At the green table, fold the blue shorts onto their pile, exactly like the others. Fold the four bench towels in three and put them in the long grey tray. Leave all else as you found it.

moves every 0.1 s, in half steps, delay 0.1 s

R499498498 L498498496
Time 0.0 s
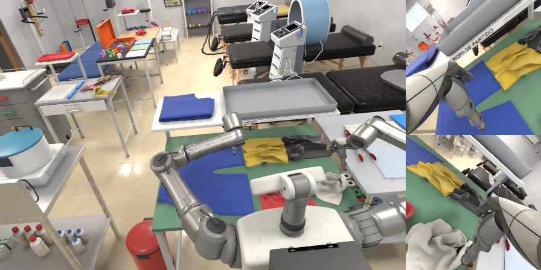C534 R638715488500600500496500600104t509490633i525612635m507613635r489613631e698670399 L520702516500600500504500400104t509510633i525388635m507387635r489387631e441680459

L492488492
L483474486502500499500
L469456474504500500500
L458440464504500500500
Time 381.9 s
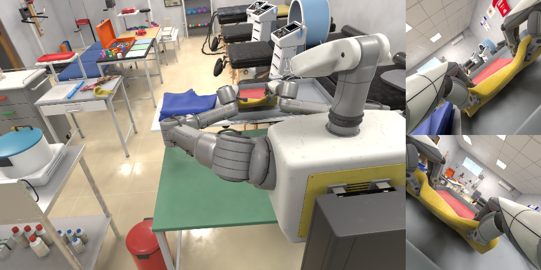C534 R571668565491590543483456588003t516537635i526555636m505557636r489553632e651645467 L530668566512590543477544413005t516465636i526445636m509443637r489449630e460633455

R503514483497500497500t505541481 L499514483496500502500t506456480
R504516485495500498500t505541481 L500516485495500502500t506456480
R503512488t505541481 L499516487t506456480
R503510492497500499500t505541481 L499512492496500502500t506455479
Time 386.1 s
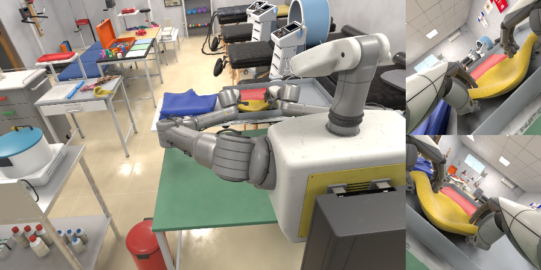C534 R572671558492591540482459590031t515527634i525574635m506574635r489574631e654647465 L530671560510591539476541412031t515473634i525426635m507426636r489426631e457633453

R501490482 L503488481
R503488481 L501488482
R503488481 L502486484
R502488484 L502486484
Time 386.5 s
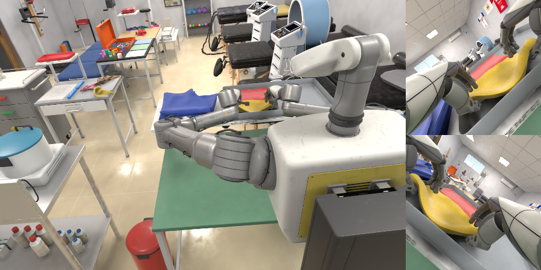C534 R572669555492591540482459589031t515527634i525574635m506574635r489574631e655647464 L530669556510591539476541412030t515473634i525426635m507426636r489426631e455632452

R500486485 L502484484
R502482484e504488505 L502482484
R502480484 L503480483
R502478484 L502478484
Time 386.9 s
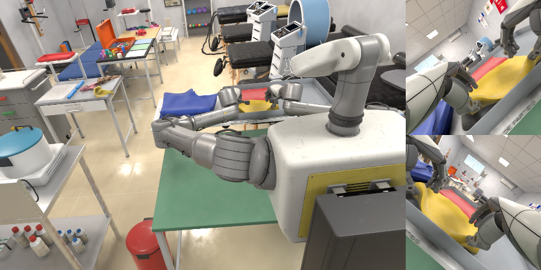C534 R572666552492591540482459590031t515527634i525574635m506574635r489574631e657646464 L530666553510591539476541412030t515473634i525426635m507426636r489426631e453630451

R502474484 L502474484
R502470484 L502470484
R501466482497500499500 L503466481498500501500
R501462482 L501464482
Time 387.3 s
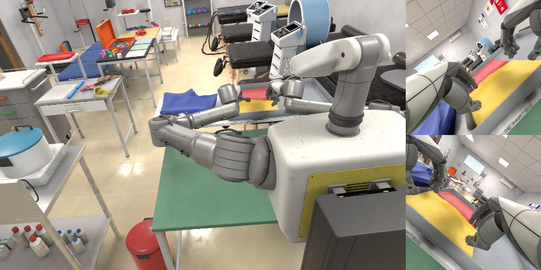C534 R572660549492591540482460590031t515527634i525574635m506574635r489574631e658643465 L531660550510591539476540412030t515473634i525426635m507426636r489426631e451627450

R502464484 L502466484498500501500e495470504
R501474488 L501474488
R501486493498500501500 L501486493
R501494497
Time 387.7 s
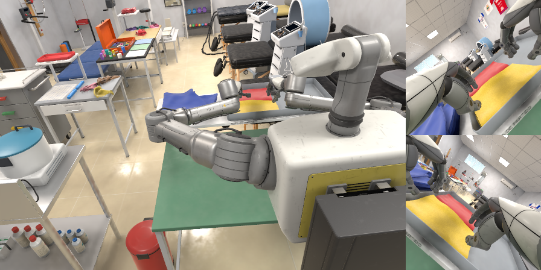C534 R572655546492592539482460590031t515527634i525574635m506574635r489574631e659641466 L531655548510592538476540411030t515473634i525426635m507426636r489426631e449623450

L502496499
hold
hold
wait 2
L500496496
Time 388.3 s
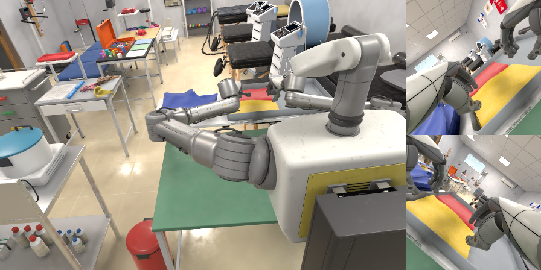C534 R572655547492592538482461590031t515527634i525574635m506574635r489574631e659641466 L531655548510592538476540411030t515473634i525426635m507426636r489426631e450622450

hold
hold
hold
B497499500
B490495500
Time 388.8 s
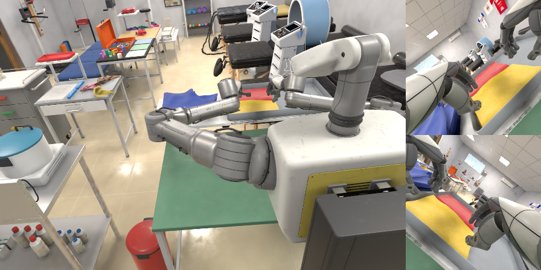C534 R572655547492592538482461590031t515527634i525574635m506574635r489574631e659641466 L531655548510592538476540411030t515473634i525426635m507426636r489426631e450622450

B479490501
L507494490500500500500 B468485501
B458481501
L507492490 B449478501
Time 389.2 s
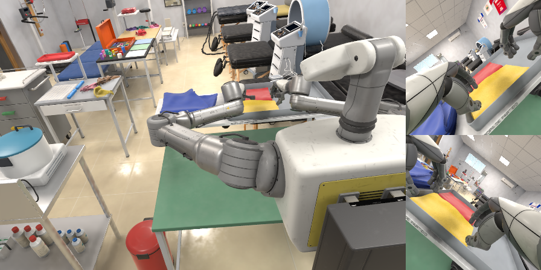C534 R578655534492592538482461590031t515527634i525574635m506574635r489574631e665641453 L537655536510592538476539411030t515473634i525426635m507426636r489426631e456622437

B444475501
B441473501
B440472501
B441473501
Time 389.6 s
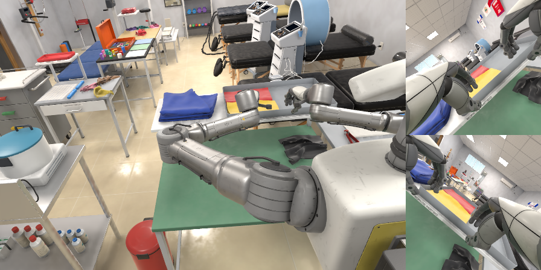C534 R590655510492592538482461590031t515527634i525574635m506574635r489574631e677641430 L548654511510592538477539411030t515473634i525426635m507426636r489426631e468622413

B444475501
B450478501
B458481501
B469486501
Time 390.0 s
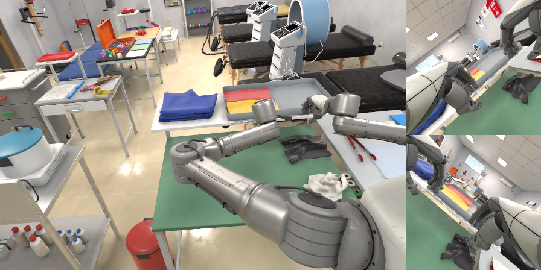C534 R601654488492592539482460590031t515527634i525574635m506574635r489574631e687641410 L559654490510592538477540411030t515473634i525426635m507426636r489426631e479622392

B479491500
B491496500
hold
hold
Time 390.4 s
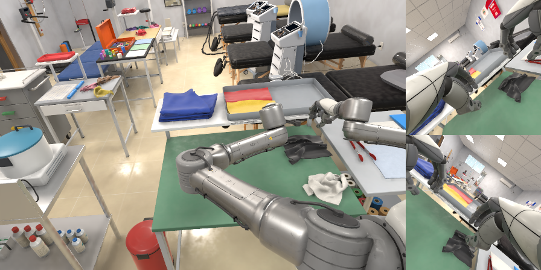C534 R603655484492592538482461590031t515527634i525574635m506574635r489574631e690641404 L562654485510592538477539411030t515473634i525426635m507426636r489426631e481622387

hold
hold
hold
hold
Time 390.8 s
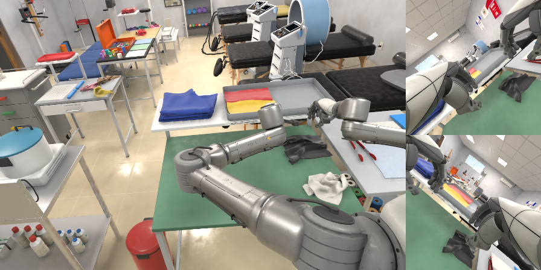C534 R603654484492592538482461590031t515527634i525574635m506574635r489574631e690641404 L561654485510592538477539411030t515473634i525426635m507426636r489426631e481622387

hold
hold
hold
hold
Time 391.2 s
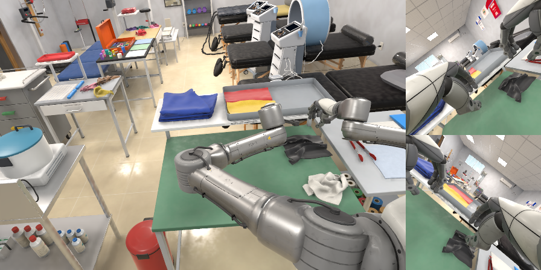C534 R603655484492592538482461590031t515527634i525574635m506574635r489574631e690641404 L561655485510592538477539411030t515473634i525426635m507426636r489426631e481622387

R502498495 L500498496
R503508497e496510502 L501506497e503512503
R501520497e496522502 L501520497e506524504
R500532500e496534502 L502534499e504536505
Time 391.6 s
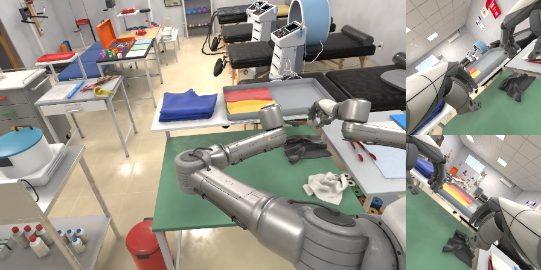C534 R603657484492592538482461590031t515527634i525574635m506574635r489574631e690643404 L561657485510592538477539411030t515473634i525426635m507426636r489426631e481624387

R500542500e496542502 L502542499e503544503
R501552497e497550499 L501550497e505552502
R503550497e497550497 L501550497e505552502
R501544497e497546499 L501544497e505548502
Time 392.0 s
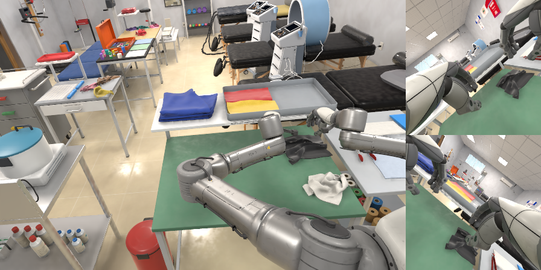C534 R603668484492592538482461590031t515527634i525574635m506574635r489574631e690653404 L561667485510592538477539411030t515473634i525426635m507426636r489426631e481634387

R501540497e496544502 L501540497e503544503
R501540497e496544502 L501540497e503544503
R501542497e496544502 L501542497e503546503
R501542497e496544502 L501540497e503546503
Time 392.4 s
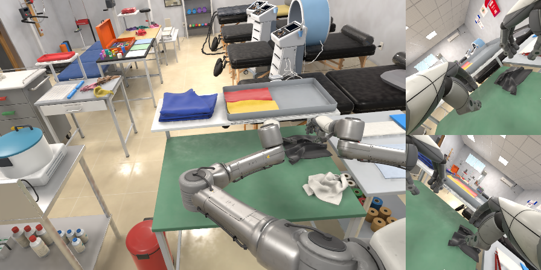C534 R603677484492592538482461590031t515527634i525574635m506574635r489574631e690662404 L561677485510592538477539411030t515473634i525426635m507426636r489426631e481644387

R501540497e496544502 L501540497e503546503
R501542497e498546501 L501544497e503546503
R501544497e498546501 L501546497e503548503
R501544497e498546501 L501544497e503548503
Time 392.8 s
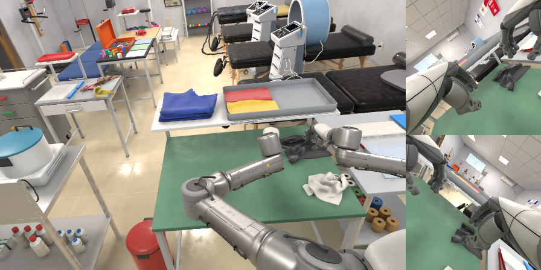C534 R603687484492592538482461590031t515527634i525574635m506574635r489574631e690672404 L561687485510592538477539411030t515473634i525426635m507426636r489426631e481653387

R501544497e496546502 L501542497e503548503
R501544497e496546502 L501542497e503548503
R501542497e496546502 L501542497e503546503
R502534499e497540503 L501534497e504540505
